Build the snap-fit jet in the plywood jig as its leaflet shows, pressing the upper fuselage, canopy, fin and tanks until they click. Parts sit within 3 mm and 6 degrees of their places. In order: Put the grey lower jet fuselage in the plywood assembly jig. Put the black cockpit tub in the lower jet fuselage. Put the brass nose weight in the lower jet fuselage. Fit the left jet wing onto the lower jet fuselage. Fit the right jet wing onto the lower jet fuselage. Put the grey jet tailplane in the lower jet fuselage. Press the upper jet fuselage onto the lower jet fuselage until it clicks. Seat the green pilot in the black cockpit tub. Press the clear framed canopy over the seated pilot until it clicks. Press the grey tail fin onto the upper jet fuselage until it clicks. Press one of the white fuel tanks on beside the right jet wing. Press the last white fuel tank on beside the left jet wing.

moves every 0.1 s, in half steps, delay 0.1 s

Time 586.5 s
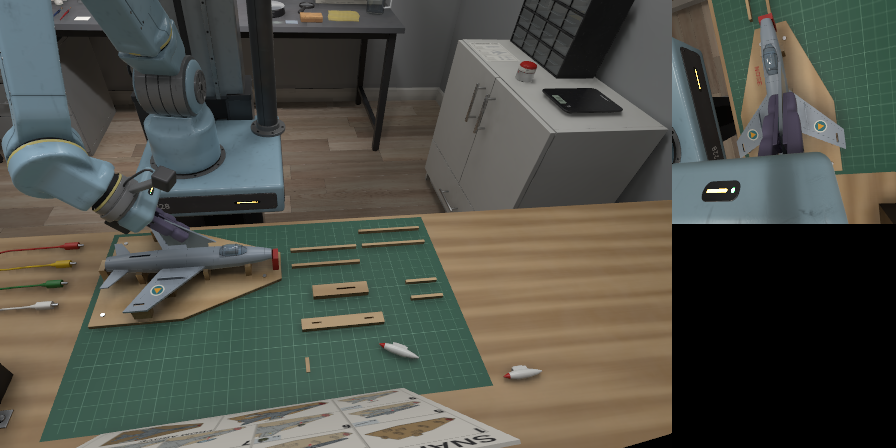C544 R442617359567574509512501401002e417506389

R386510505502500499500
R413524504
R440536504
R471532503
R492520501
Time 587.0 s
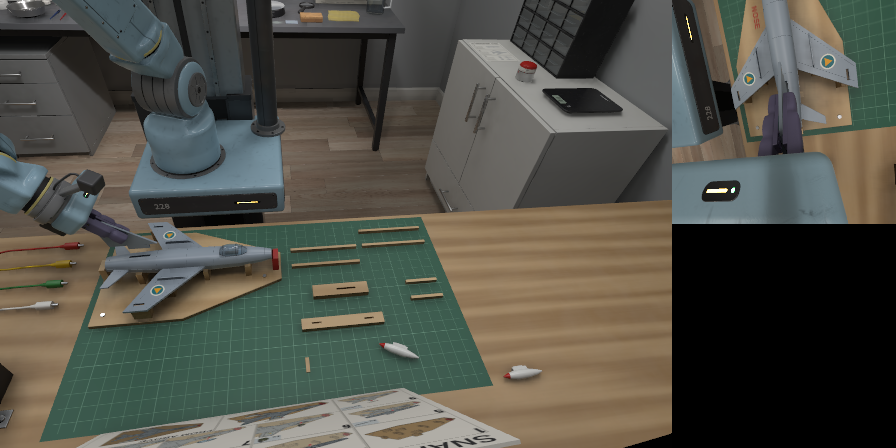C544 R422622360568573509512501401002e407510384

R500508500
hold
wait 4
R499502498
R501506496
R501506496
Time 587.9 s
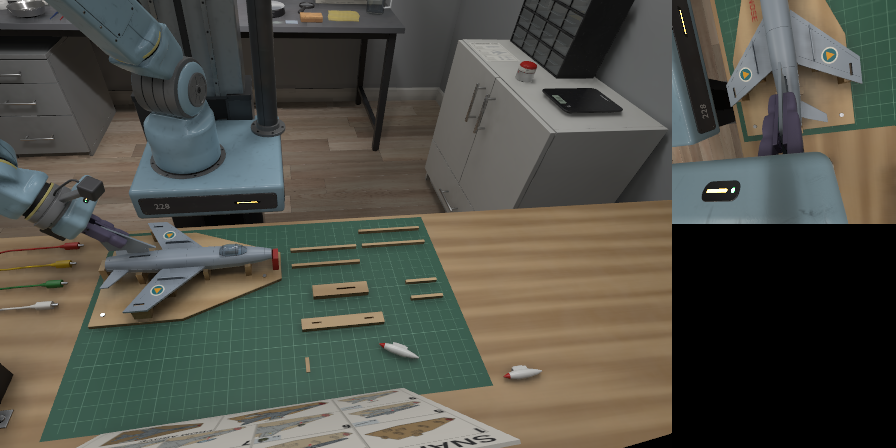C544 R421624360567573509512501401002e406512382

R499506498500502500500
R500506500
R500506500
R500506500
R500506500
